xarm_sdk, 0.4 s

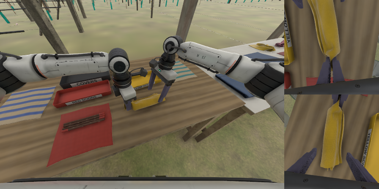R 507 -73 67, -10 18 -98, 88 48 0, 95. L 424 72 57, 0 0 -100, -88 -48 0, 7. Base. Head 0 49. Camera 148 0 469, 66 0 -75, 0 -100 0
right.set_servo_cartesian([506.8, -73.0, 67.5, -180.0, -11.8, 118.6])
right.set_gripper_position(633)
left.set_servo_cartesian([423.7, 72.4, 57.0, -179.9, -0.1, -61.2])
left.set_gripper_position(44)
base.move(0.0, 0.0, 0.0)
head.move(0.0, 48.8)

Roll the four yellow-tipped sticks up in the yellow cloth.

right.set_servo_cartesian([504.9, -69.6, 52.2, -180.0, -11.8, 118.6])
left.set_servo_cartesian([423.9, 72.6, 59.6, -179.9, -0.1, -61.2])
left.set_gripper_position(27)
base.move(0.1, 0.1, 0.0)
head.move(0.1, 48.8)
